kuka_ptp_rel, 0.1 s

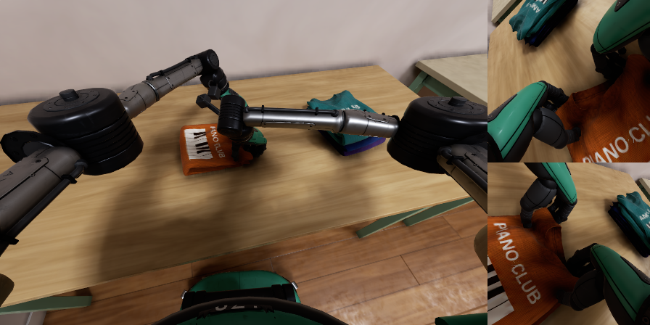R joints 84 24 -92 100 50 -95 123, 497 -28 20, -6 18 -98, 71 -68 -17, 35, tips 15 21 125, 21 72 125, 4 71 125, -12 70 122, -28 71 109. L joints 87 -1 -87 26 106 -70 -61, 625 -5 19, -7 18 -98, -12 98 19, 34, tips 15 -21 124, 21 -69 125, 4 -71 125, -12 -69 121, -27 -69 109. Torso joints 221. Base. Camera 144 -6 461, 59 -5 -81, -7 -100 1

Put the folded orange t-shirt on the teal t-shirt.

R: PTP_REL {A1 -0.05, A2 -0.01, A3 -0.02, A4 0.11, A5 -0.05, A6 -0.05, A7 0.12}
R: GRIP(26.4)
R: SET_thumb({thumb_x 0.0, thumb_y 1.3, thumb_z 0.0})
R: SET_middle({middle_x 0.0, middle_y -1.4, middle_z -0.3})
R: SET_ring({ring_x 0.0, ring_y -1.5, ring_z 0.0})
R: SET_little({little_x 0.0, little_y -1.5, little_z 0.0})
L: PTP_REL {A1 0.07, A2 -0.93, A3 0.17, A4 -1.91, A5 0.14, A6 -0.84, A7 -0.83}
L: GRIP(25.9)
L: SET_thumb({thumb_x 0.1, thumb_y -2.0, thumb_z 0.0})
L: SET_index({index_x 0.0, index_y 1.5, index_z 0.0})
L: SET_middle({middle_x 0.0, middle_y 2.2, middle_z 0.3})
L: SET_ring({ring_x 0.0, ring_y 1.5, ring_z 0.0})
L: SET_little({little_x 0.0, little_y 1.2, little_z 0.0})
